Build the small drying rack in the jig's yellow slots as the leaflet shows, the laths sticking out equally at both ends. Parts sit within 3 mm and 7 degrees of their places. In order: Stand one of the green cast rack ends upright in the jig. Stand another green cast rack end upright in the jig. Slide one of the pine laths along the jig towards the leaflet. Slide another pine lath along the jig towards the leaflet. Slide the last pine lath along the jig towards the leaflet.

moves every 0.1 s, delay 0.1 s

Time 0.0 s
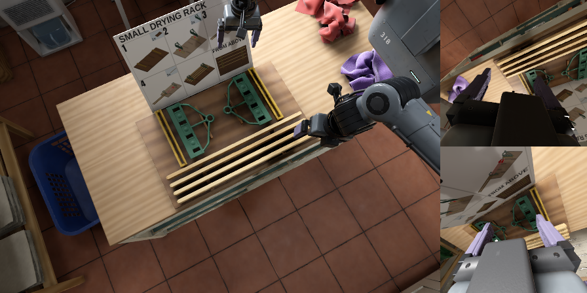C574 R513698389492599490599509508094e549605461 L566695313493599511402491517094e617617249

hold
R500498500 L500498500
R500494500e500494500 L500494500e500494500
R500488500e499487500 L500488500e500488500
R500483500e499482500 L499483500e499482500
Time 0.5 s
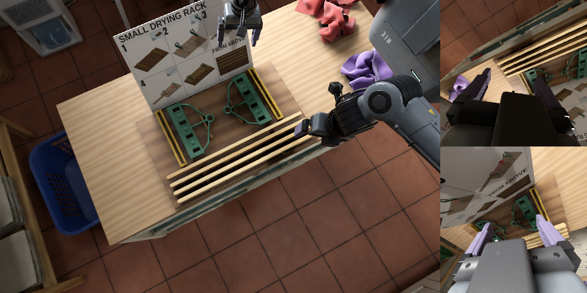C574 R513695390492599490599509508094e549602461 L566692313493599511402491517094e618614249

R500479500e500479500 L500478500e500479500
R500474500e502477500 L500474500e501476501
R500474500e502477500 L500475500e501477501
R500478500e501479500 L500478500e500479500
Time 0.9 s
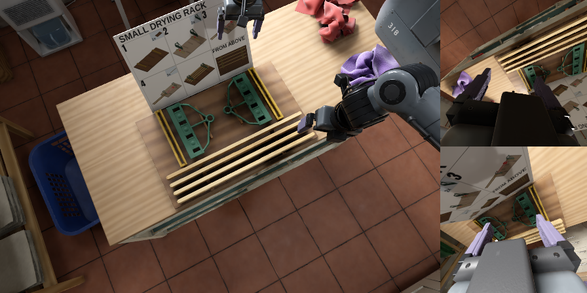C574 R513685390492599490599509508094e549593461 L565682313493599511402491517094e618604249

R500480500e500480500 L500480500e500480500
R500480500e500480500 L500480500e500480500
R500481500e500480500 L500481500e500480500
R500480500e500480500 L500481500e500480500
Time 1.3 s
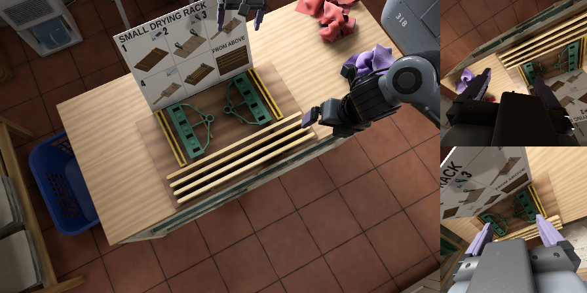C574 R513676390492599490599509508094e550584461 L565673313493599511402491517094e618596249

R500480500e500480500 L500480500e500480500
R500480500e500480500 L500479500e500480500
R500481500e499480500 L500480500e500480500
R500480500e499480500 L500480500e500480500
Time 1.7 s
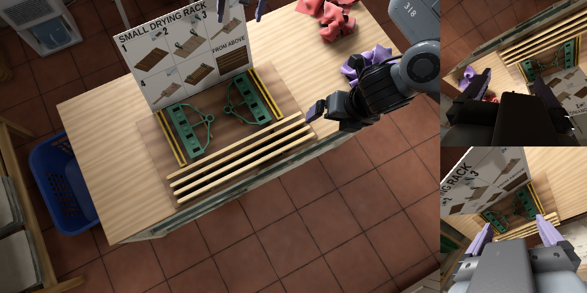C574 R513667390492599490599509508094e549575461 L565664313493599511402491517094e618587249

R500480500e500480500 L500481500e500480500
R500480500e500480500 L500481500e500481500
R500480500e500480500 L500480500e500480500
R500482500e499481499 L500482500e499481500
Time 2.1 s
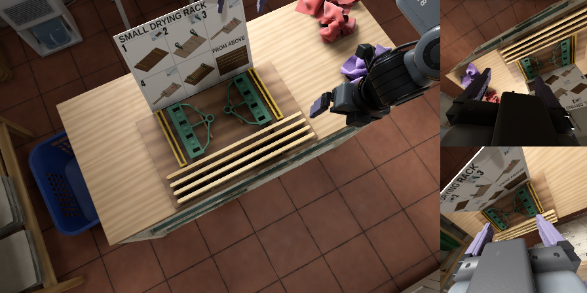C574 R513658390492599490599509508094e549566461 L565655313493599511402491517094e618578249

R500487500e497483499 L500487500e498484499
R500494500e498490499 L500493500e499491499
L500498500
hold
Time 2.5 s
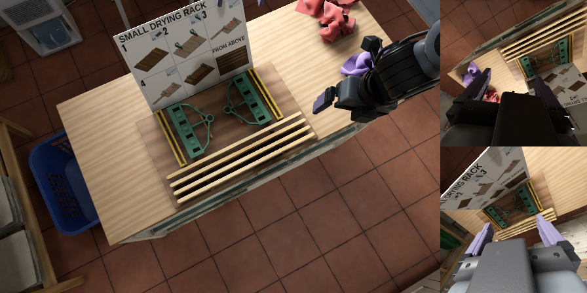C574 R513655390492599490599509508094e549561461 L566652313493599511402491517094e617573249

hold
hold
R500499500
R501500500497503500460
R502502500492507500460
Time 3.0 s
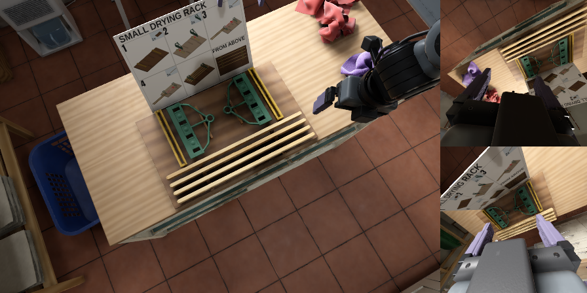C574 R513654389492599490599509507094e549562462 L565651313493599511402491517094e617573249

R503504502487512500460
R504505502482517499500
R504506501480519499500
R504507499480520499460
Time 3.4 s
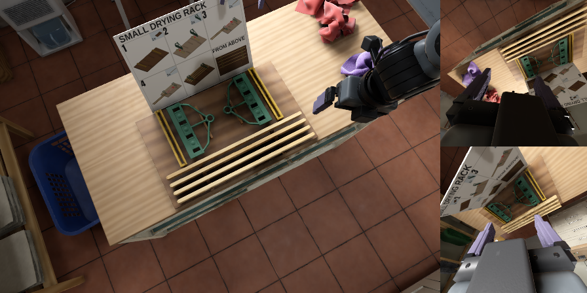C574 R515656390489595470599507485073e554577480 L565651313493599511402491517094e617573249

R503507497480521498461
R502508496481522497500
R501509495482522496500
R500509494482522495500
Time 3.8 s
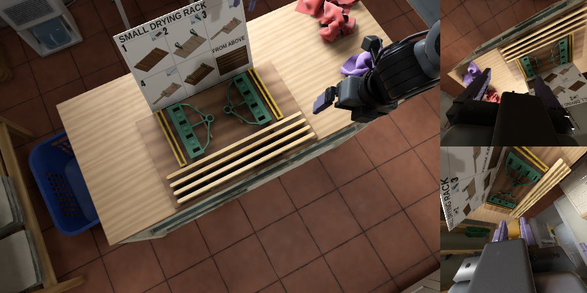C574 R516660389479583449588494453027e561602493 L565651313493599511402491517094e617573249

R499510492482522494500
R499511491483522493500e517543506
R498512490483522491500
R497512489483522490500
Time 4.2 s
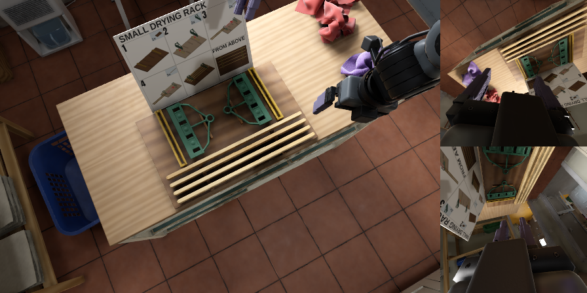C574 R515664385467571437566470431027e569623497 L565651313493599511402491517094e617573249

R497513487484521490500
R496513486484521490500
R495514485484521488500
R495516484484520487500
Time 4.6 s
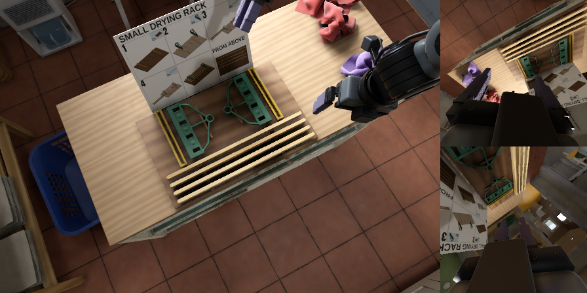C574 R514670379457561433535443425027e570629496 L565651313493599511402491517094e617573249

R493516484485520487500
R494517483485520486500
R494517482485519486500
R494519481485519485500
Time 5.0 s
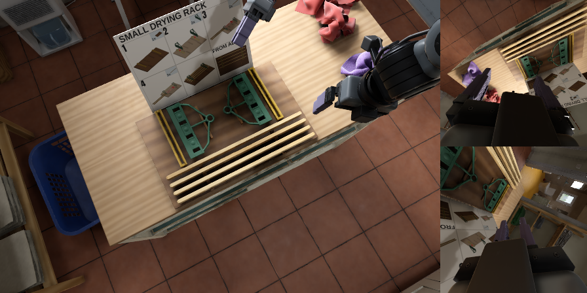C574 R511678372449556435499423436027e571646490 L565651313493599511402491517094e617573249

R492519481485519484500
R491519482485519484500
R491521482486519484500
R491522481486519484500
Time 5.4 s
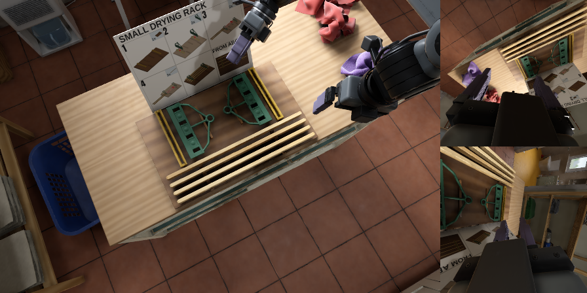C574 R508686364444554438463416460027e574664478 L565651313493599511402491517094e617573249

R490521481486518484500
R489522482486518483500
R488523483487519483500
R488524483487520483500e512526463
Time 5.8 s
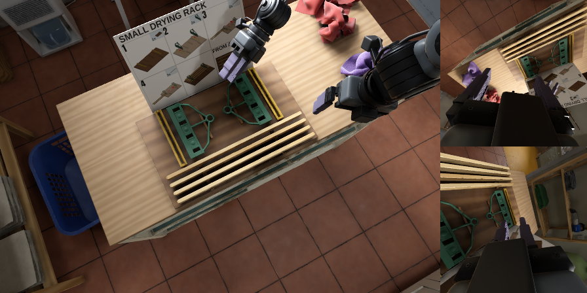C574 R503696355441557443435425492027e578678463 L565651313493599511402491517094e617573249

R488525484487520483500e512524462
R487525485487520484500
R485525486488520484500
R485526487488521484500
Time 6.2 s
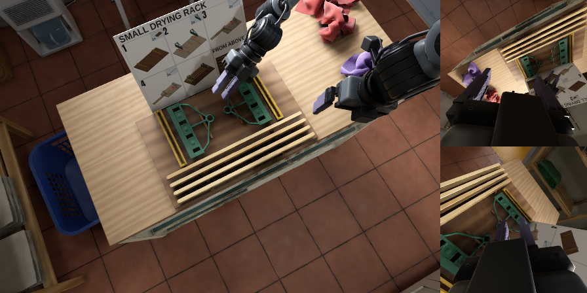C574 R497707348440562449421446528027e582687446 L565651313493599511402491517094e617573249

R485526488488521485500
R485527490489521486500
R483527492489523486500
R483528493489523487500 L500500500
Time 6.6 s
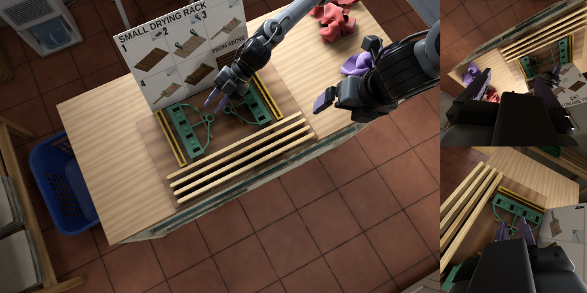C574 R490719343440568458426472561027e584691431 L565651313493599511402491517094e617573249

R483528495490523488500
R484526497491522489500
R487521498493518492500
R491515500495512495500
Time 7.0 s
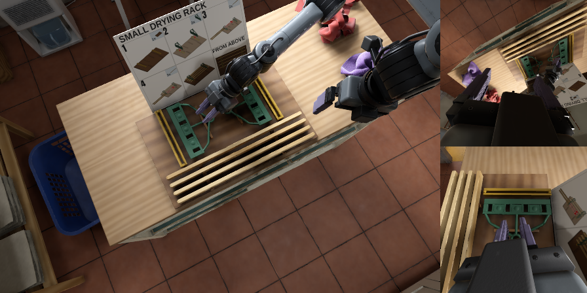C574 R483731341440573467448495585027e583691418 L565651313493599511402491517094e617573249

R494508501497507497500
R497503501
hold
R500500500
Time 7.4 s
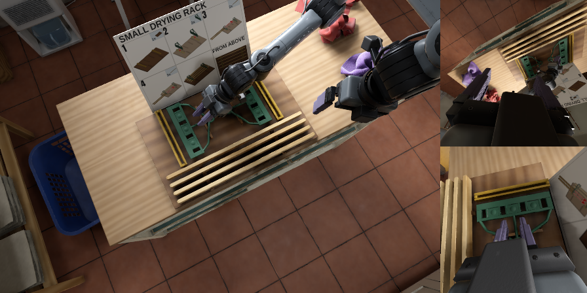C574 R481735341440574470455500590027e583690416 L566651313493599511402491517094e617573249

hold
R499504499
R496511498
R494516497
R494517497
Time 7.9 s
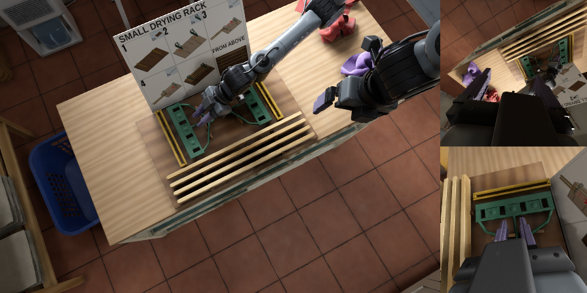C574 R480738340440574470455500589027e582690414 L566651313493599511402491517094e617573249

R495516498
R496513498
R497508499
hold
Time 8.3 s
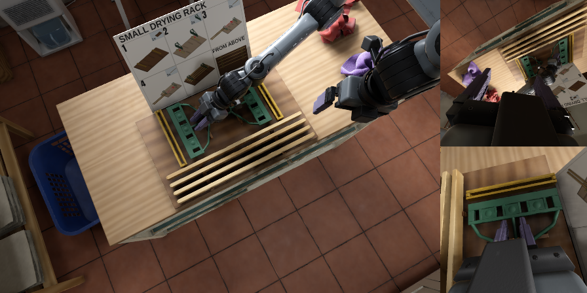C574 R478744339440574470455500589027e580689412 L565651313493599511402491517094e617573249

hold
R500500499500501500473
hold
hold
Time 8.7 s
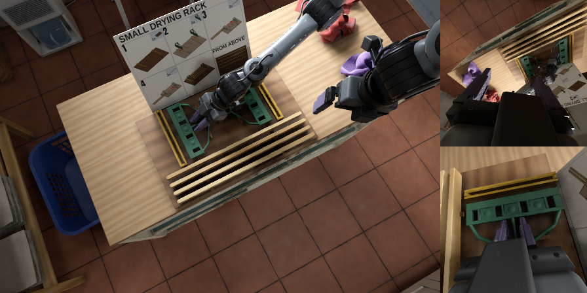C574 R478745339440574471456500590027e580689412 L565651313493599511402491517094e617573249

hold
hold
hold
hold
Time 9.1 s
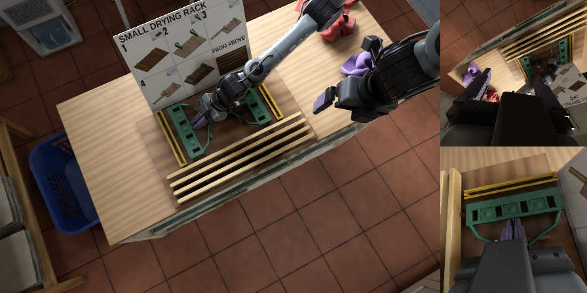C574 R478745339440574471456500590008e580689412 L565651313493599511402491517094e617573249

hold
R500489500500499500500
R500477500502498501500
R497465499507492504500
R496459498512485507500
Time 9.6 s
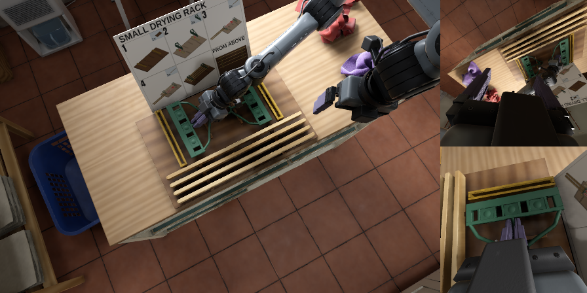C574 R478739339441575471453497588008e580689413 L566651313493599511402491517094e617573249

R495458497516480510500
R494461496519477511500
R494467496521476512500
R493472496522475512500
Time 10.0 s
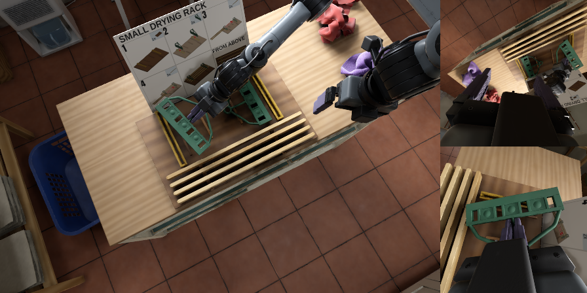C574 R476721338439574473429464560008e569685421 L566651313493599511402491517094e617573249

R493477496523474512500
R492480496523474512500
R492481496522474512500
R492482496522475512500
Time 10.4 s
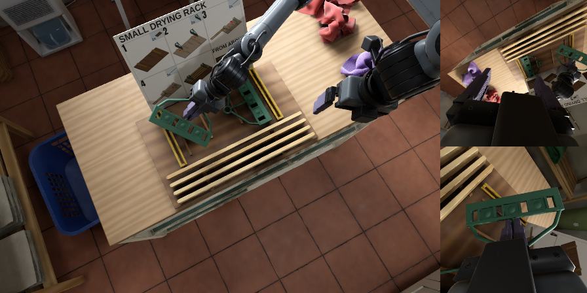C574 R473713336437573474423437511008e558678425 L566651313493599511402491517094e617573249

R491484496522475512500
R490487496522475511500
R489491495522474511500
R488494494522474512500
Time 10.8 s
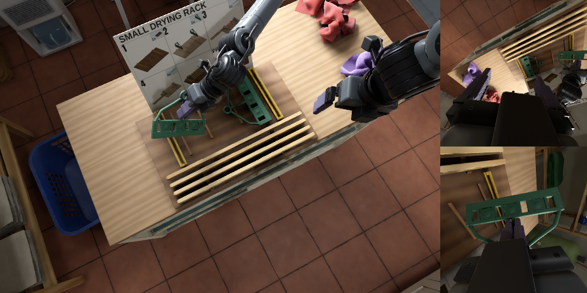C574 R469708334435571474441430459008e547669427 L566651313493599511402491517094e617573249

R487496495522475512500
R487498495522475511500
R488501495522475511500
R488504495521475511500
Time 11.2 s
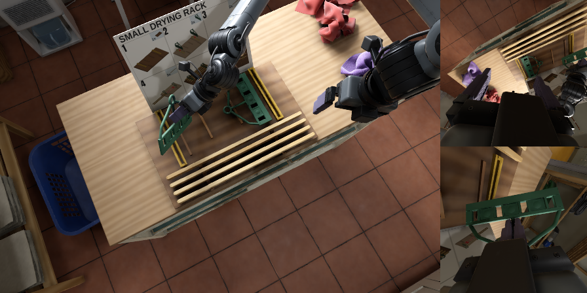C574 R464708331433569472477445420008e539659427 L566651313493599511402491517094e617573249

R489508496521476511500
R489511496520477510500
R490514496520477510500
R490515496519478510500
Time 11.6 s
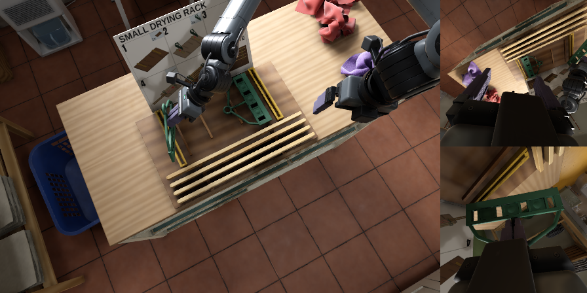C574 R459714330433568469517473405008e534652424 L566651313493599511402491517094e617573249

R492518497517480509500
R493519498514484507500
R496518499510489505500
R498514498505494503500
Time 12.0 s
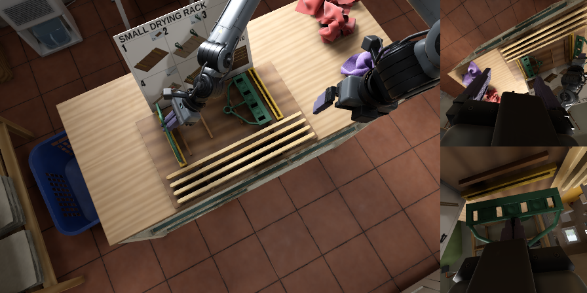C574 R456722328434567467542497409008e532649418 L566651313493599511402491517094e617573249

R499508500502498501500
hold
R500498500
R500498500500500501500
hold
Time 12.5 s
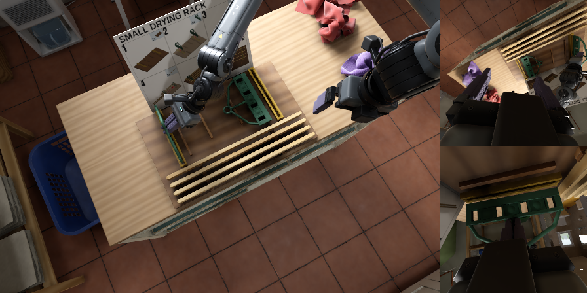C574 R456725328434567467544500410008e533650417 L566651313493599511402491517094e617573249

hold
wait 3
R499498499
hold
hold
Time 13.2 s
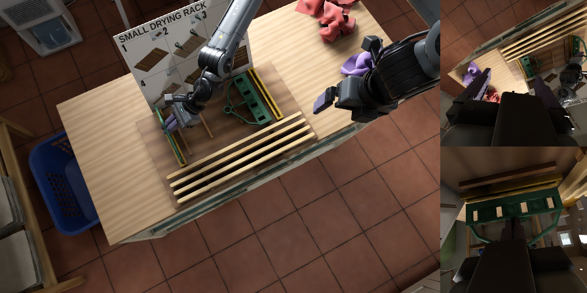C574 R455725328434567467544500410008e533650417 L566651313493599511402491517094e617573249

hold
R500502501
R500506501499499500500
R500509501
R499509500
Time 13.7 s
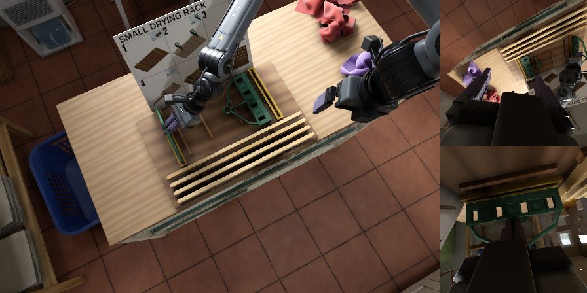C574 R456727328434567466545499411008e533651416 L566651313493599511402491517094e617573249

R500509500
R500510501
R500506500
hold
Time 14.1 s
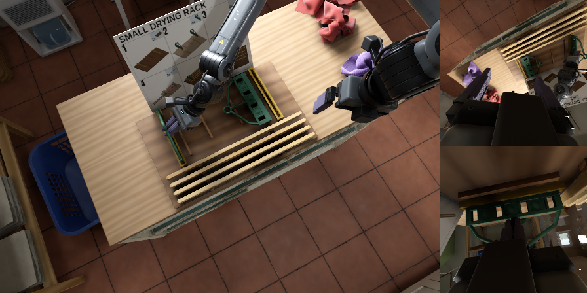C574 R456732328434567466545499411008e534652414 L566651313493599511402491517094e617573249

hold
R499500501500500500519
hold
hold
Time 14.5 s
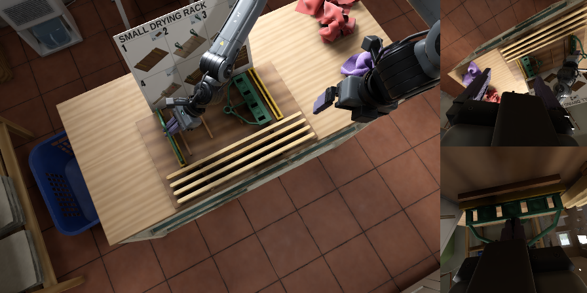C574 R455732328434567466545500411008e534652414 L566651313493599511402491517094e617573249

hold
R501501500
hold
R505495502
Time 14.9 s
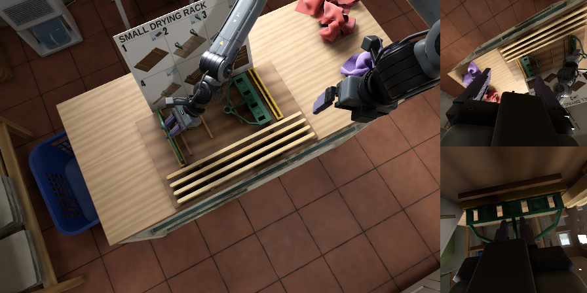C574 R455732329434567466545500411027e534652414 L566651313493599511402491517094e617573249

R512486506
R519480510
R526478513
R533484516
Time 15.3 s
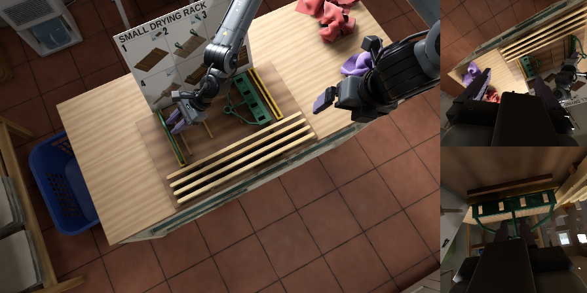C574 R463724333434567466545500411027e533650426 L565651313493599511402491517094e617573249

R538493518
R535498516
R525500512
R514501507
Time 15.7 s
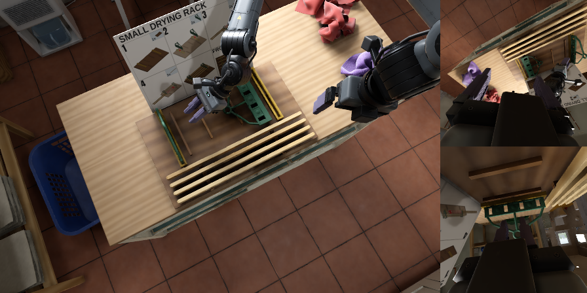C574 R478722340434567466545500411027e534649438 L566651313493599511402491517094e617573249

R506500502
hold
hold
hold
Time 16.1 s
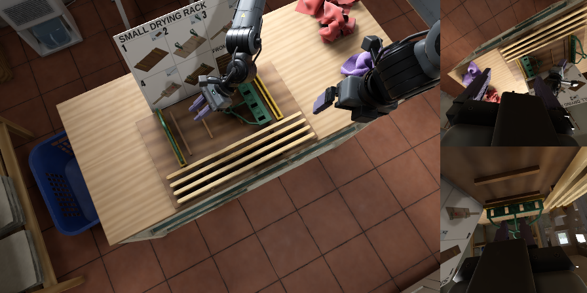C574 R479722340434567466545500411027e534649439 L565651313493599511402491517094e617573249

hold
B499504493
B497513479
R500501500 B495524463
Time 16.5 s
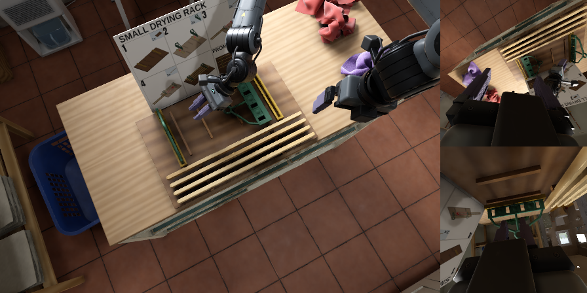C574 R479721343433567468543500410027e538649441 L565651313493599511402491520094e615573248

B494533449
B493538440
B492541434
B492542434
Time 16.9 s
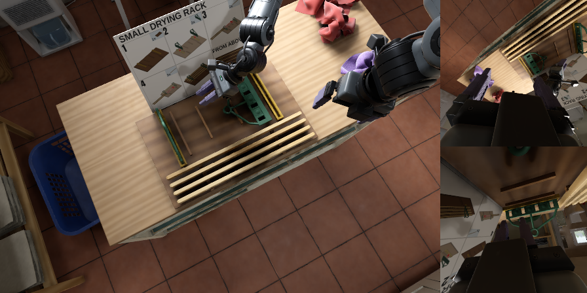C574 R486722359428567480526500404027e561649445 L566651314495599512407491536094e604573241

B493539439
B494533448
B495524461
B497513478
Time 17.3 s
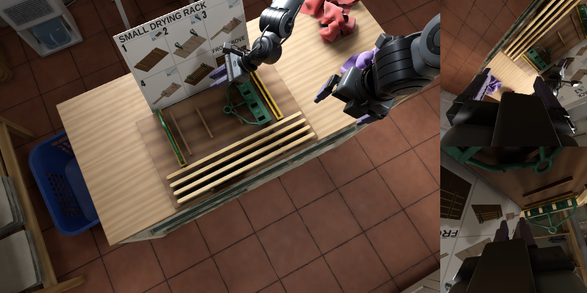C574 R495722372426567492510500401027e583649445 L566651315497599512414491551094e592573237

hold
hold
hold
hold
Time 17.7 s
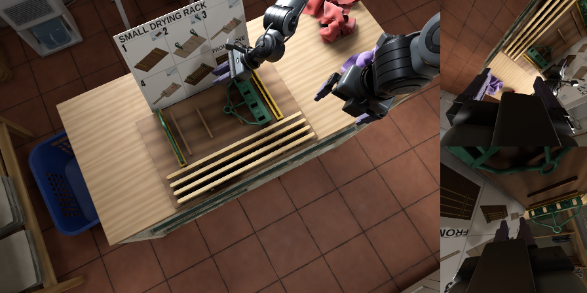C574 R496722373426567493509500400027e584649445 L566651316497599512415491552094e591573237

hold
hold
Re497496500
Re494491499
Re492489498
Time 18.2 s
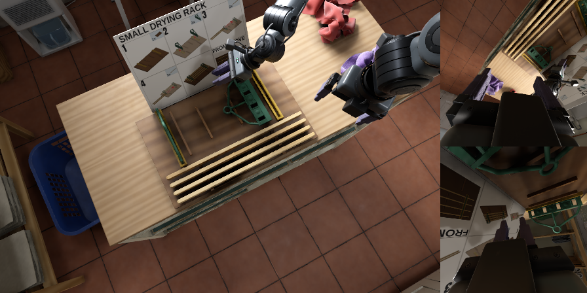C574 R496722373426567493509500400027e583647445 L566651316497599512415491552094e591573237

R501501500499503499500
R503502499496508496500
R504503498493515493500
R505505498491521492500
